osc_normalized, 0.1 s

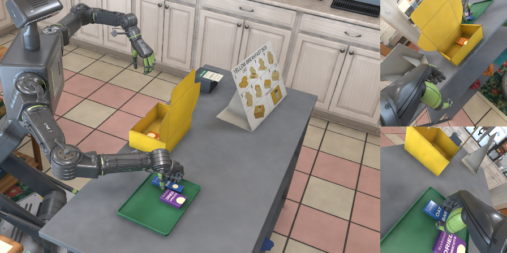R 533 -330 842, 0 0 -100, 43 90 0, 31, tips 16 23 124, 21 69 126, 4 69 125, -13 68 122, -27 66 109. L 422 272 991, -1 -1 -100, -71 70 0, 52, tips 15 -13 124, 21 -80 126, 4 -80 125, -12 -81 121, -27 -83 110. Base. Camera 451 -1504 1946, 10 81 -58, 99 -7 8

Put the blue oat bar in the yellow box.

[-0.015, 0.000, 0.119, 0.000, 0.000, 0.000, 0.69, 0.000, 0.000, 0.000, 0.000, 0.000, 0.000, 0.000, -0.007, -0.001, 0.000, 0.000, 0.000, 0.000, -0.011, 0.000, 0.000, 0.000, 0.000, 0.000, 0.000, 0.000, -0.08, 0.000, 0.000, 0.000, 0.000, 0.000, 0.000, 0.000, 0.000, 0.000, 0.000, 0.000, 0.000, 0.000, 0.000, 0.000, 0.000, 0.000, 0.000]
